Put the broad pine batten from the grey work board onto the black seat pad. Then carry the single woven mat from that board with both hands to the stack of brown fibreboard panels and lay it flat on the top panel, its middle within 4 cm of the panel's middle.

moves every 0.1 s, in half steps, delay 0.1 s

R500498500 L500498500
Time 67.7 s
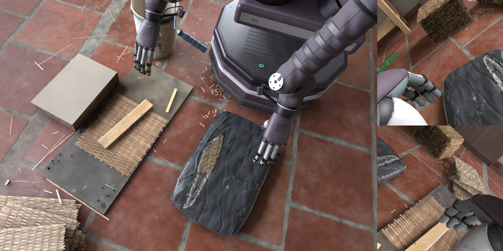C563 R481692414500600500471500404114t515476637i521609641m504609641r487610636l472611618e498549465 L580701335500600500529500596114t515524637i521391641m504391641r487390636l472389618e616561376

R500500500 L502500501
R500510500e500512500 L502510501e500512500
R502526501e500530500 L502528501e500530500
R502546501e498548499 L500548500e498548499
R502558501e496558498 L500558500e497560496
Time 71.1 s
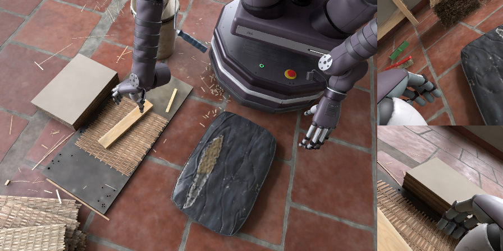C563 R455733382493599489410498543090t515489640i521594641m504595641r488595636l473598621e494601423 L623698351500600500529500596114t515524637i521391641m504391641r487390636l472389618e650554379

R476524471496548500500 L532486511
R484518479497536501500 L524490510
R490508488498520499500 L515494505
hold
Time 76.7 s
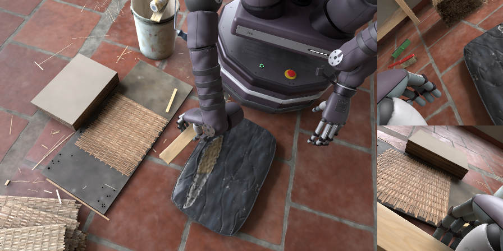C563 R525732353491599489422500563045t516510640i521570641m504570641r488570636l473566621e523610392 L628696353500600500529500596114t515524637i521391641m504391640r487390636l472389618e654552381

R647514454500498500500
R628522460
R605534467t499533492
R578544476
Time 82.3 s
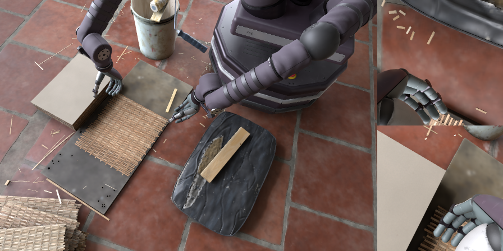C563 R426734400466582454548557566060t515504640i521579641m504579641r487580636l473583620e480618459 L503738373423554467462419454050t515490639i521425640m504426640r488424636l473422621e598622378

hold
hold
hold
hold
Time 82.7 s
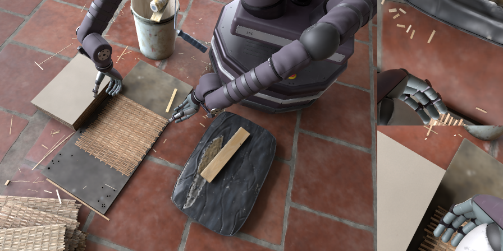C563 R426733400466582454548557566060t515504640i521579641m504579641r487580636l473583620e480618459 L503738373423554467463419454050t515490639i521425640m504426640r488424636l473422621e598622378

R501496498 L500496500
hold
hold
hold
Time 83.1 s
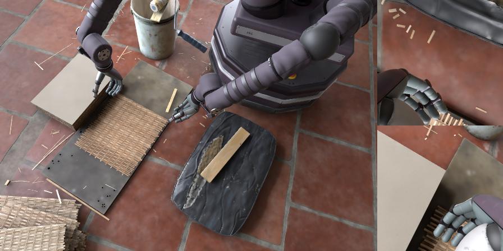C563 R426733400466582454548557566060t515504640i521579641m504579641r487580636l473583620e480618459 L503738373423554468463419454050t515490639i521425640m504426640r488424636l473422621e598622378

Rm500490500r500489500l500489500
Rm499493503r496493503l496491501
Rm500486496r498486497l497487500
Rm500486495r500486496l498488499
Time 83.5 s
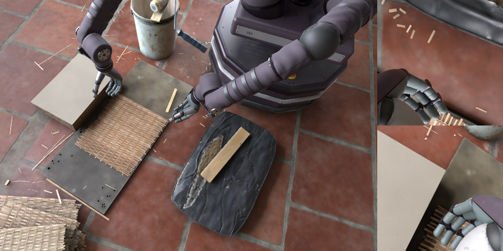C563 R426733400466582454548557566057t515504640i521579641m503572642r485572638l471574621e480618459 L503738373423554468463419454050t515490639i521425640m504426640r488424636l473422621e598622378

Rm501486495r502487496l499488498
Rm501487494r502487495l500488497
Rm501488494r502488494l501489497
Rm500488493r502488494l502489496
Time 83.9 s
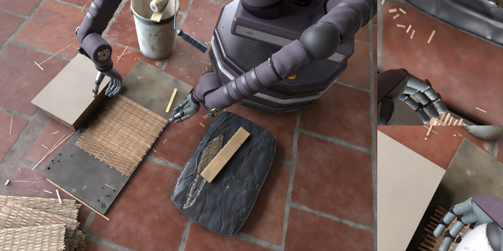C563 R426733400466582454548557566047t515504640i521579641m504554634r487554631l469558618e480618459 L503738373423554468463419454050t515490639i521425640m504426640r488424636l473422621e598622378

Rm500489492r502489493l502489495
Rm500489492r502489492l502490495
Rm501490492r502490492l502490494
Rm501491491r501490492l502491494
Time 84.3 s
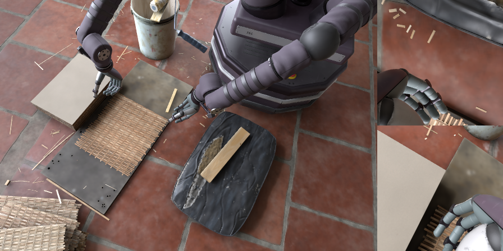C563 R426733400466582454548557566040t515504640i521579641m504539624r490539621l472544612e480618459 L503738373423554468463419454050t515490639i521425640m504426640r488424636l473422621e598622378

Rm502491491r501491491l502491494
Rm500494492r500491491l502492493
R499510502m500496494r501494492l502492493
R496532505r501497494l502495494
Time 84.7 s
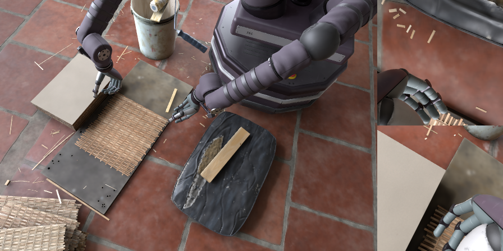C563 R426733400466582454548557566035t515504640i521579641m506528613r491527610l475533604e480618459 L503738373423554468463419454050t515490639i521425640m504426640r488424636l473422621e598622378

R493558505l501497495
R488576506l500499496
R490580506
R493570505
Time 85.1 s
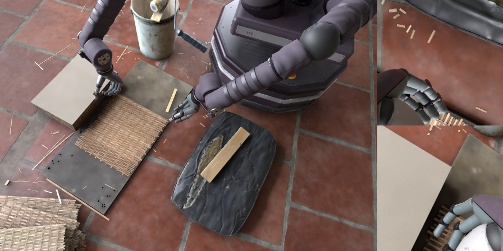C563 R424745400466582454548557566034t515504640i521579641m506527611r492525606l476529597e481628457 L503738373423554468463419454050t515490639i521425640m504426640r488424636l473422621e598622378

R501550503
R509526500
R521510499
R535500497
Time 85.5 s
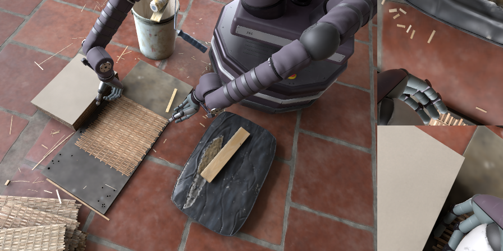C563 R425751401466582454548557566034t515504640i521579641m506527611r492525606l476529596e482634456 L503738373423554468463419454050t515490639i521425640m504426640r488424636l473422621e598622378

R546498496
R558498495
R558496495
R554498495
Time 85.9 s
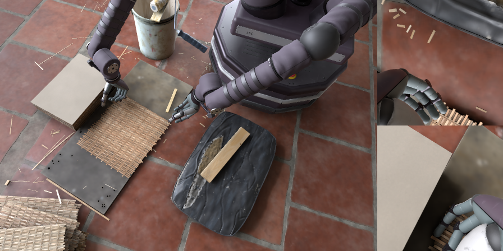C563 R432752400466582454548557566034t515504640i521579641m506527611r492525606l476529596e481629457 L503738373422554468463419454050t515490639i521425640m504426640r488424636l473422621e598622378

R539496497
hold
hold
hold
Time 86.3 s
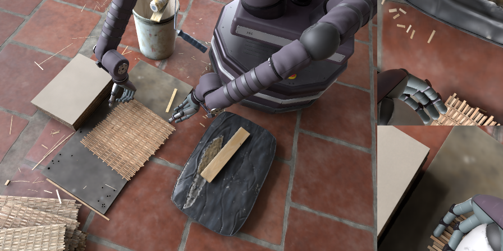C563 R438751399466582454548557566034t515504640i521579641m506527611r492525606l476529596e481626457 L503738373422554468463419454050t515490639i521425640m504426640r488424636l473422621e598622378

hold
R508492515i500501500m499541527r496540527l496540523
R519488534m498551530r496555530l495547524 L499500497
R534480559499500502500r497548522l498540516 L490510493500504500500
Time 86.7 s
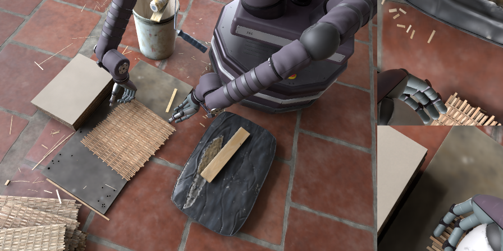C563 R439751401466582454548557566051t515504640i521580641m504560636r488558631l472560618e481625459 L503738373422554468463419454050t515490639i521425640m504426640r488424636l473422621e598622378

R548476570496498505500i500501500m500520505l501515502 L478526485500506500500
R576478564490494515500r500506501l501512500 L469540481500508500500
R600484551485488526500t500499500m500503500 L468546480500508500500
R597490529482488527500 L478540485500506500500
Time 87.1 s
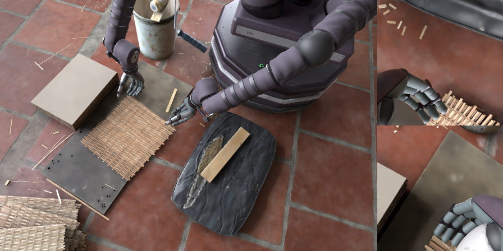C563 R452748412460576448539565565062t515504640i521580641m504580641r488581636l472583620e480612464 L498744370421555471460420456050t515490639i521425640m504426640r488424636l473422621e599633379

R576492513485490522500 L488528492
R553494506489492514500e518460413 L497518496
R547498505493494510500e514480434 L500514500
R542498505493494510500e507496468 L500514500
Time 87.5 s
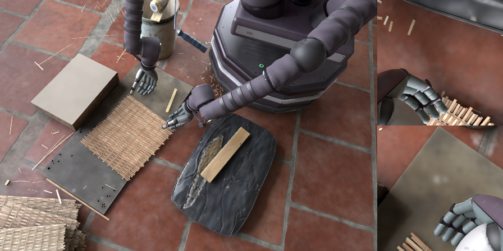C563 R460747413456568442530572562062t515503640i521580641m504581641r488581636l472584620e483603450 L497748369421555472460420456050t515490639i521425640m504426640r488424636l473422621e599639380

R541500502492494512500e496510513 L500516500
R539500497490494515500 L500518500
R527498495 L500516500m500497501
R514494494494498508500
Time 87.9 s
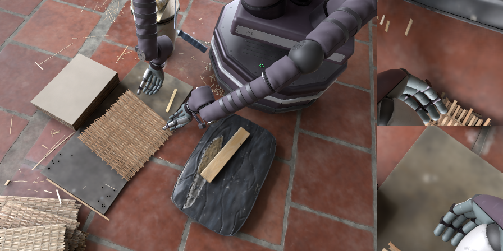C563 R467747413454563437523577560062t515503640i521580641m504581641r488581636l472584620e482606454 L498750370421555472460420456048t515490639i521425640m504429639r488424636l473422621e599642382

Lm500495502
R502498501499500502500
Lm500493502
Lm500493502
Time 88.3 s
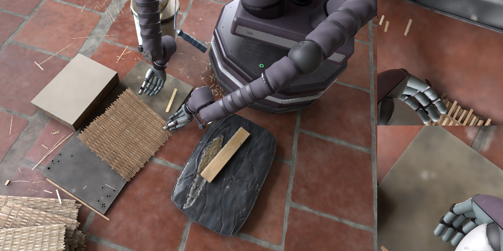C563 R467746412453561436522578559062t515503640i521580641m504581641r488581636l472584620e481607456 L498750370421555472459420456048t515490639i521425640m504429640r488424636l473422621e599643382

R500498500 Lm500492502
hold
Lm500491502
R498498499t500507500i500495500m500495500r500495500l500494500
R492500489 Lm500490502
R481500475i500495500m500495500r500495500l500494500
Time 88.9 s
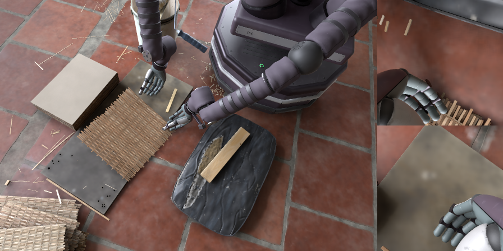C563 R467747412453561437522578559054t515508640i521577641m504577641r488577636l472579620e481607455 L498750369421555472459420456049t515490639i521425640m504428640r488424636l473422621e599643382

R471502459t500501500i500494500m500495500r500495500l500494500 Lm500490502
R463500449i500494500m500495500r500495500l500495500 Lm500490502
R465500449t500501500i500494500m500495500r500495500l500495500 Lm500489502
R468496456t500503500i500494500m500495500r500495500l500495500
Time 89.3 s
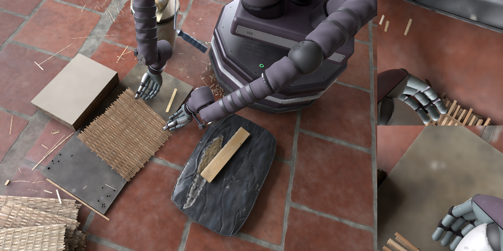C563 R462747405453561437522578559046t515510640i521570641m504571641r488571636l472573620e483607447 L497750369421555472459420456049t515490639i521425640m504427640r488424636l473422621e599642382

R478496472i500494500m500495500r500495500l500495500
Rt500504500i500494500m500495500r500495500l500495500
Rt500504500i500494500m500495500r500495500l500495500
Rt500505500i500494500m500495500r500495500l500495500 Lm499489502
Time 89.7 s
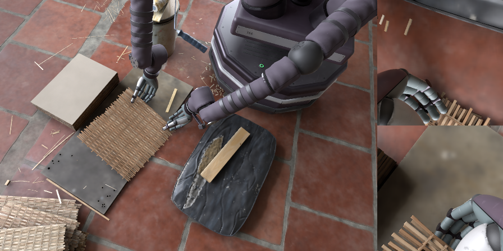C563 R459747401453561437522578559034t515514640i521562641m504565641r488565636l472567620e484606443 L497750369421555472459420456049t515490639i521425640m504427640r488424636l473422621e599642382

Rt500506500i500494500m500495500r500495500l500500501
Rt500506500i500494500m500495500r500495500l500502500
Rt500506500i500494500m500495500r500495500 Lm500489502
Rt500506500i500494500m500495500r500495500
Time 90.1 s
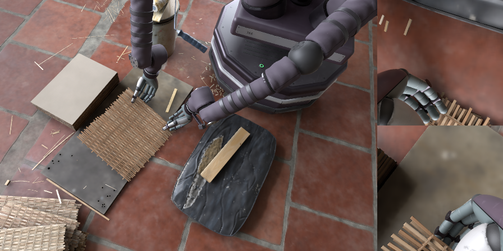C563 R459747401453561437522578559020t515521640i521555641m504558641r488559636l472567621e484606443 L497750369421555472459420456050t515490639i521425640m504426641r488424636l473422621e599642382

Rt500506500i500494500m500495500r500498500 Lm500489502
Rt500506500i500494500m500495500r500500499
Rt500506500i500495500m500495500 Lm500488502
Rt500501499i500498499m500495500
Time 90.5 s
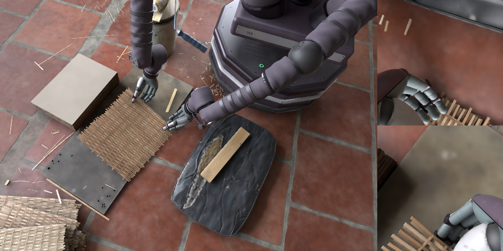C563 R459747401453561437522578559009t515526640i521549642m504552641r488558636l472568620e484606443 L497750369421555472460420456050t515490639i521425640m504426641r488424636l473422621e599642382

Rt500503499i500497499m500499500
Rt501514496i499492496m500498498r500498499
R501500503t502526492i498486494m500495496r500497499l500499500
Rt504534487i497482491m501491495r500496499
R503500504t504532488i497482491
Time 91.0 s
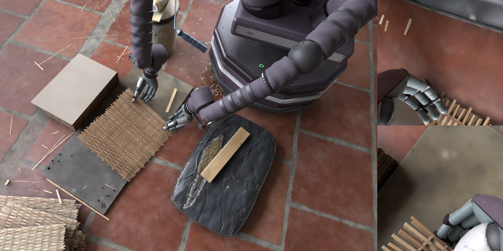C563 R459747401453561436521578559004t514530639i521547641m504551640r487558636l472567620e484607443 L497750369421555472460420456050t515490639i521425640m504426641r488424636l473422621e599642381

Rt504530488r501495498l500498500
Ri497481490m500491495r501494498
hold
hold
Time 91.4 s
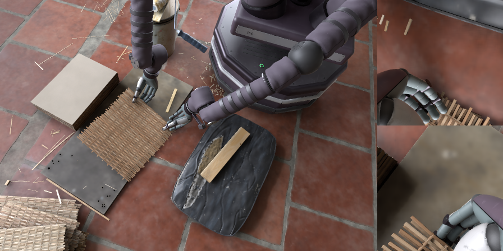C563 R459747401453561436521578559003t514531639i521547641m504551640r488557636l472566621e484607444 L497750369421555472460420456050t515490639i521425640m504426641r488424636l473422621e599642381

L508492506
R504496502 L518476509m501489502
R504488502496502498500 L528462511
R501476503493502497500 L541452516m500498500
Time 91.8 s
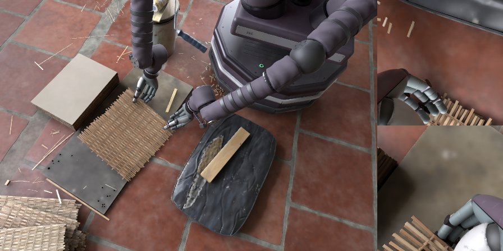C563 R459746401453560435521579558002t514532638i520548641m504551640r488556636l472566621e484607444 L500746371421555472460420456054t515490639i521425640m505417643r488424636l473422621e600637379

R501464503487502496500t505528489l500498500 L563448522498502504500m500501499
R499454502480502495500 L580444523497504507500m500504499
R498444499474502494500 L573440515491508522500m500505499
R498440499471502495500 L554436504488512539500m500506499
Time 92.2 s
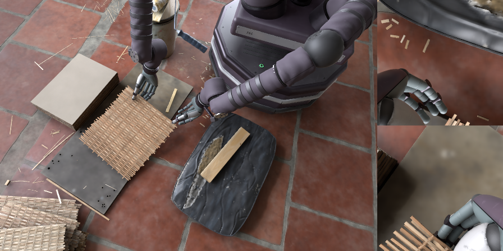C563 R459740401454555431524583550000t515534638i520548641m504549639r488552634l472564620e482603454 L510738374418551472463417459053t515491639i521426640m505420641r488424636l473422621e603620373

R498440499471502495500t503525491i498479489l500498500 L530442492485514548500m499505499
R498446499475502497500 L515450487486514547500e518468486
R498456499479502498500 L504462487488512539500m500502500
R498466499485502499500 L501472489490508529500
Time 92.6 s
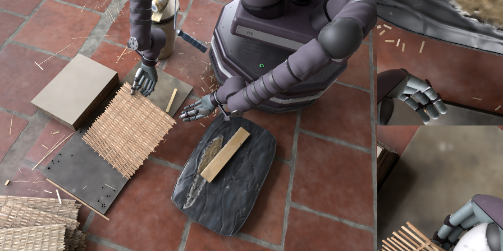C563 R458730401454545423527589536000t515533638i520548641m504549639r488552634l472562620e482600468 L513728372406524476484407468050t515491639i521425640m504425641r488424636l473422621e606612371

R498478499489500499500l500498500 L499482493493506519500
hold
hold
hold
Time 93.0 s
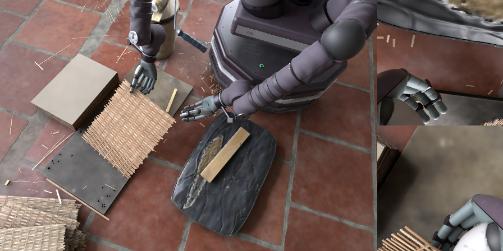C563 R458728400454542422527590533000t515533639i520548641m504549639r488552634l472561620e482600472 L513726372404518478489405470050t515491639i521425640m504426641r488424636l473422621e607613370

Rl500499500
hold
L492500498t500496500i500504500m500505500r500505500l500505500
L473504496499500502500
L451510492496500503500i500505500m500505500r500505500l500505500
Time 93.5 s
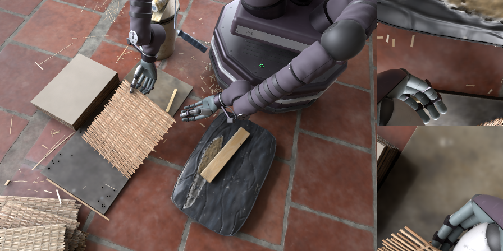C563 R458728400454542422527590533000t515533639i520548641m504549639r488552634l472560620e482600472 L512727371404518478489405471044t515488639i521429640m504429641r488428636l473426621e607614370

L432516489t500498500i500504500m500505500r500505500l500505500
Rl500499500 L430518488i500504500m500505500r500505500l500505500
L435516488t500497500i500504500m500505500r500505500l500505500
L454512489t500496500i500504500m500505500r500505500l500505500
